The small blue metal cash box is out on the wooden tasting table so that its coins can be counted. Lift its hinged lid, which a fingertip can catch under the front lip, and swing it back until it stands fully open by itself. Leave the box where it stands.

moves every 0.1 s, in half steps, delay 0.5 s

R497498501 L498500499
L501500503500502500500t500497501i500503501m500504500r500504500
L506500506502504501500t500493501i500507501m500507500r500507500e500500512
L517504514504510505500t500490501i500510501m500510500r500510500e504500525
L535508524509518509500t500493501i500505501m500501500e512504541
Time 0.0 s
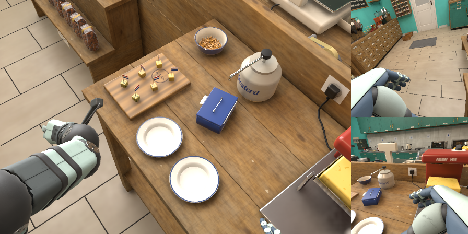C558 R534682289457561567583498555081t513490603i518589604m503590605r489590602e543634176 L434689356511588547598500478081t513510603i518411604m503411605r489410602e445599277

R498500499 L548510534512526511500t500490501i500506500m500504500r500507500e519508552
L556512538514530512500t500500499i500501500m500502500r500501500e531516552
L560514540515532515500t500498499i500502499m500505500r500502500e539524549
L560516540515532515500t500499500m500501500r500501500e543530547
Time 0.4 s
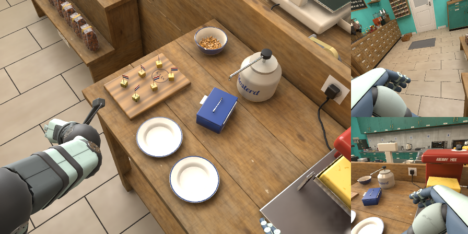C558 R534682289457561567583498556081t513490603i518589604m503590605r489590602e543634176 L437690358511587548596503473071t513502605i518420606m503418605r489418602e445599279

L558516539515530515500t500484500i500509500m500506500e548534536
L556516538515530515500t500499500i500501500m500502500e551538531
L556518538515532513500e542540540
L555520540515532513500e540542539
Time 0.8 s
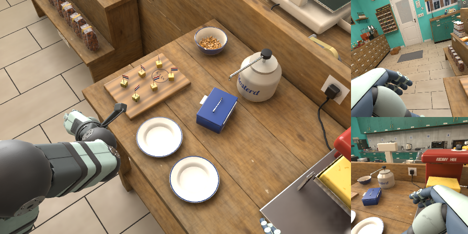C558 R534682289457561566583498555081t513490603i518589604m503590605r489590602e543634176 L448692366513584553589514456065t513499604i518422606m503420605r489421602e451602290

L555524540513530514500t500504500
L555524540515530515500
L554524539515532515500
L555524538515532513500
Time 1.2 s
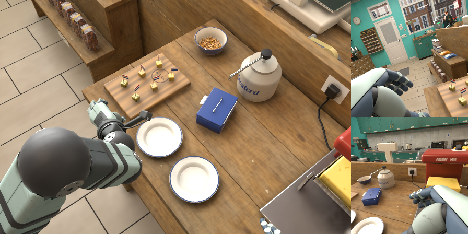C558 R534682289457561567583498555081t513490603i518589604m503590605r489590602e543634175 L461696375517580558574529439057t513494605i518425605m503424605r490423602e460610298

L555524538514532512500
L554528539513530514500
L554530539513530514500
L554530539515532515500
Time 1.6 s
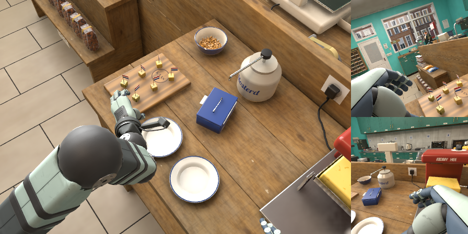C558 R534682289457561567583498555081t513490603i518589604m503590605r489590602e543634175 L473702384522576561554543428062t513498605i518423605m503423605r490423602e469620303

L552530538515532513500
L553532537514532512500
L553532537513532514500
L552532538515530515500
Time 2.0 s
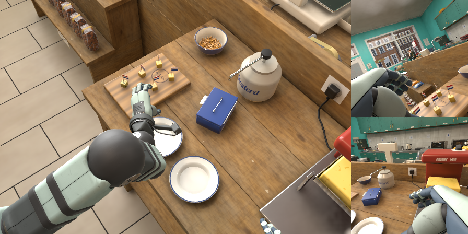C558 R534682289457561567583498555081t513490603i518589604m503590605r489590602e543634175 L486708392528573563532554422062t513498605i518423605m503423605r490423602e475631308

L550532537515530515500
L548532534513530514500
L542526528510526510500
L531520522508520507500
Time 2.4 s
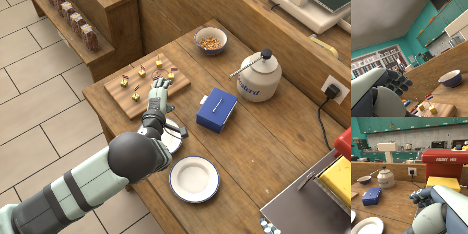C558 R534682289457561567583498555081t513490603i518589604m503590605r489590602e543634175 L498715400536570562507564424062t513498605i518423605m503423605r490423602e479643314

L520514513506512506500
L509508508503506504500
hold
L498498499500502500500
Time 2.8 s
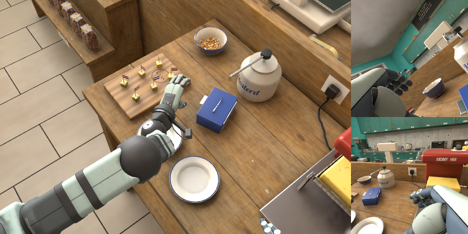C558 R534682289457561566583498555081t513490603i518589604m503590605r489590602e543634175 L509722408542568560483571432062t513498605i518423605m503423605r490423602e480654318

hold
hold
hold
hold
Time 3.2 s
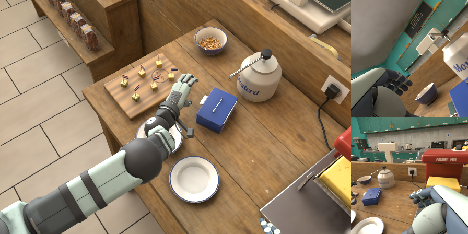C558 R534682289457561566583498556081t513490603i518589604m503590605r489590602e543634175 L512724410543567560479572434062t513498605i518423605m503423605r490423602e480658319

hold
L497498498
hold
L497498498
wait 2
L498506499
L500516500
L505530503
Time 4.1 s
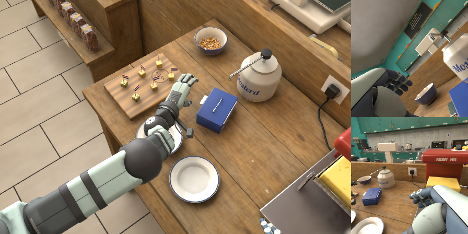C558 R534682289457561566583498556081t513490603i518589604m503590605r489590602e543634175 L511723410544567560478572434062t513498605i518423605m503423605r490423602e480658319

L511542504501498498500
L516544504e498554508
L518534505
L521522507
R497498498 L520514509
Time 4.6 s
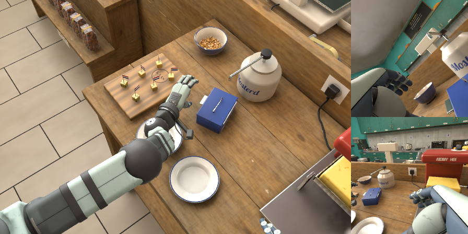C558 R534682289457561567583498556081t513490603i518589604m503590605r489590602e543634175 L512727410544567560478572434062t513498605i518423605m503423605r490423602e480661320

L520508509
L516502509
L510494506
L505486503
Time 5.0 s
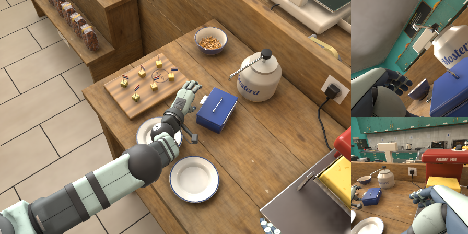C558 R534682289457561566583498555081t513490603i518589604m503590605r489590602e543634175 L516735412544567560479573435062t513498605i518423605m503423605r490423602e479670322

L500480500
L497478498
L497474498501500498500
L497472498502498497500
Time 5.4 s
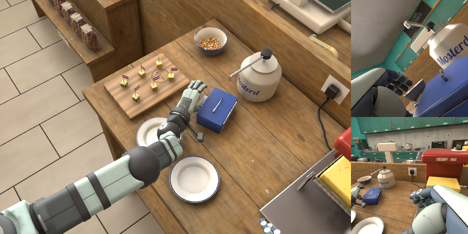C558 R534682289457561566583498556081t513490603i518589604m503590605r489590602e543634175 L520736414543567560479573435062t513498605i518423605m503423605r490423602e478673323

L497468496505496496500
L499462493506494494500
L503456490509492491500
L506454485511490488500
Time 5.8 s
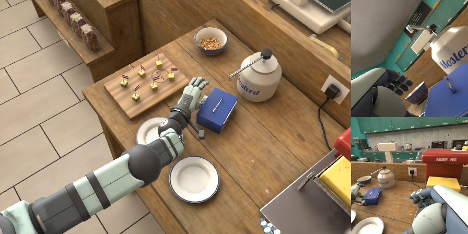C558 R534682289457561566583498556081t513490603i518589604m503590605r489590602e543634175 L520732414544567560479573435062t513498605i518423605m503423605r490423602e479669322

L511454481513488485500t500498500
L515454477516486484500
L519456474517484482500
L523460472517484482500
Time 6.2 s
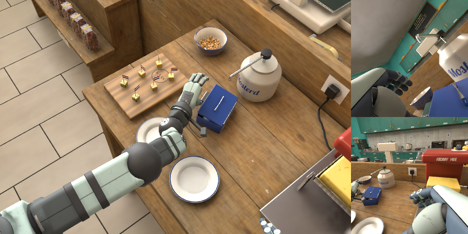C558 R534682289457561566583498556081t513490603i518589604m503590605r489590602e543634175 L521724413544562565485577437063t513499605i518423605m503423605r490423602e480665321

L527464469516486484500
L531470469515488485500t501499500
L532476472510492490500
L534482473505496496500t502499500
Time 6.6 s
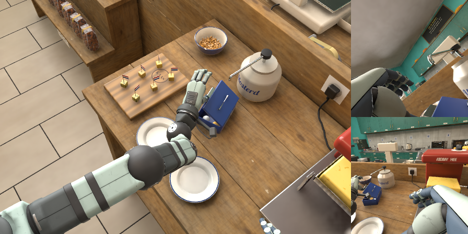C558 R534682289457561566583498556081t513490603i518589604m503590605r489590602e543634175 L525714409543549576500584446062t512498604i518423605m503423605r490423602e481666318

L533486475501498498500t502500500
L532492476
L530494480t502501500
L526498482
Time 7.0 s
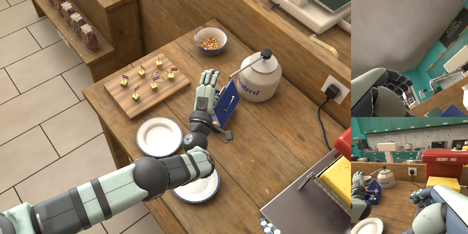C558 R534682289457561566583498556081t513490603i518589604m503590605r489590602e543634175 L531708404541537584512589455061t511497604i518423605m503423605r490423602e483672314

L517500486
L507500492t501501500
L499498497
Lt501502500
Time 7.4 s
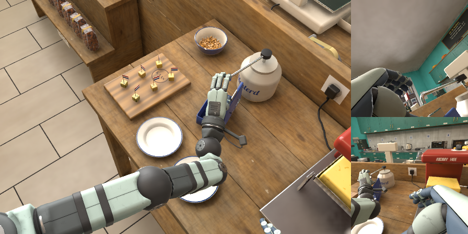C558 R534682289457561567583498555081t513490603i518589604m503590605r489590602e543634175 L539706399540536584513589456061t512497604i518423605m503423605r490423602e485676311

Lt501502500
hold
Lt501502500
L497500498t501503500
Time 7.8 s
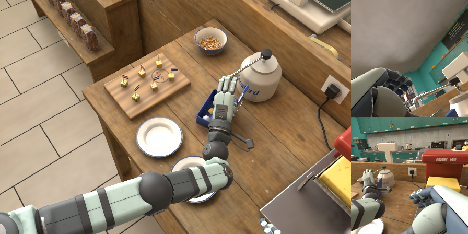C558 R534682289457561567583498556081t513490603i518589604m503590605r489590602e543634175 L542706397540536584513589456061t513497604i518423605m503423605r490423602e485678310

Le494500515
L498500499e489494524
Lt500504499e488490525
Le489488524
Le489488524
L498500499499502502500t500504500e484484532
Le479476546
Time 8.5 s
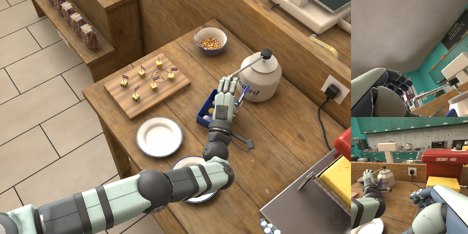C558 R534682289457561567583498555081t513490603i518589604m503590605r489590602e543634175 L542706397540535584514589456061t513497605i518423605m503423605r490423602e484677313

Le479486537
L497502501e481494530
L498502499e479494537
L498502499t500504499e478496536
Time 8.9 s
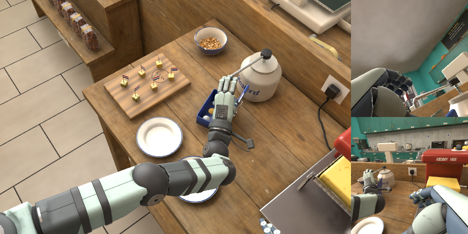C558 R534682289457561567583498556081t513490603i518589604m503590605r489590602e543634175 L542706397540536584513589456060t514496604i518423605m503423605r490423602e482674317

L500502500500502500500e478498531
Le475500527
L498502499e475502527
L498502499500502500500e475502525
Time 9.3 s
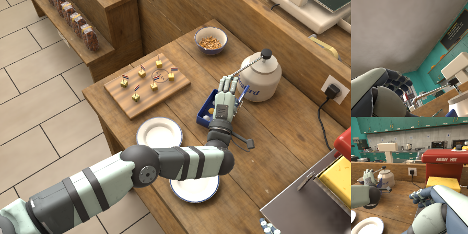C558 R534682289457561567583498555081t513490603i518589604m503590605r489590602e543634175 L542706397540536585514589456061t513497605i518423605m503423605r490423602e477671325

L498502499t500504500e480502523
Le479504521
L499502497500502500500e484506516
L499502497e487508515
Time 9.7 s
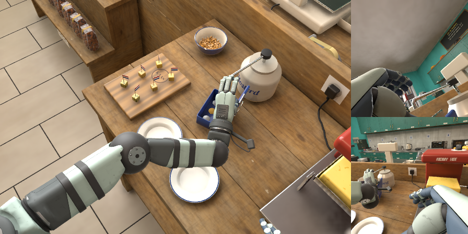C558 R534682289457561567583498556081t513490603i518589604m503590605r489590602e543634175 L542705397540535585514589456062t513498604i518423605m503423605r490423602e472670332

Le487510515
L499500497e489510512
Lt501505500i500499500m500499500r500499500e488514509
L496498500t501509499i500495500m500495500r500496500
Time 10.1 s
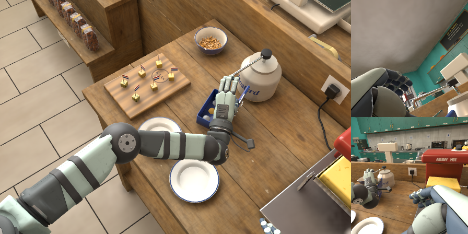C558 R534682289457561566583498555081t513490603i518589604m503590605r489590602e543634175 L542705397540535585514589456062t512498604i518423605m503423605r490423602e467669336

L486494501502502501500t501513498i500492500m500492500r500492500
L468480496500506504500t501517496i500492500m500489500r500490500
L449468485499508506500t500518495i500494500m500491500r500493500
L431458473498510508500t500512496i500495499r500494500
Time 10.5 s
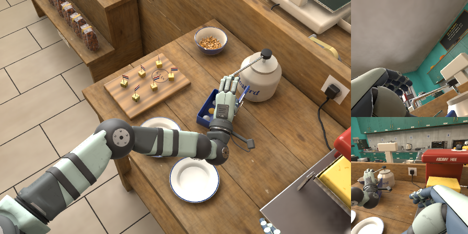C558 R534682289457561566583498556081t513490603i518589604m503590605r489590602e543634175 L542706397540536584514588456063t512499605i518423605m503423605r490423602e463671339

L423454461495512509500t499500500r500497500
L423452453494512510500t499494502
L427456450496512511500
L429460447496512511500t500496502
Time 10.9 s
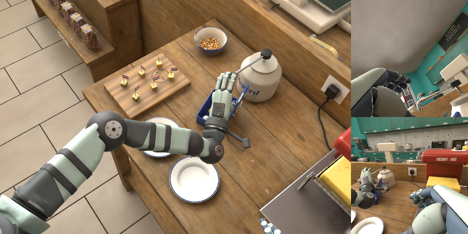C558 R534682289457561566583498556081t513490603i518589604m503590605r489590602e543634175 L536702396541537583510589455081t513513602i518414605m503413605r489413602e456664344

L431464443497510510500
L440470448498508508500
L448478457
L466486472499502502500
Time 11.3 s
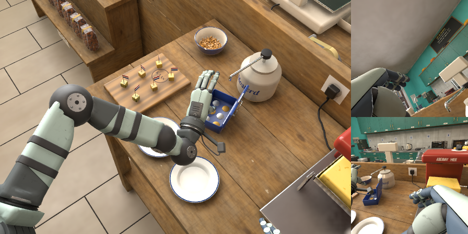C558 R534682289457561566583498556081t513490603i518589604m503590605r489590602e543634175 L519692385546544577499587451081t512511603i518411604m503411605r489410602e439650350

L481494485
L492496493
hold
hold
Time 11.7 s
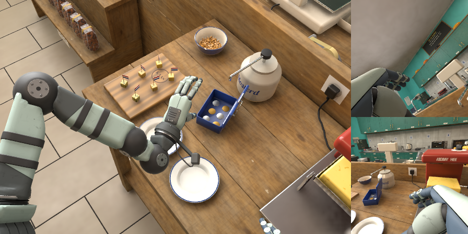C558 R534682289457561566583498556081t513490603i518589604m503590605r489590602e543634175 L508687376548548574492586449081t513511603i518411604m503411605r489410602e424645352

hold
hold
hold
hold
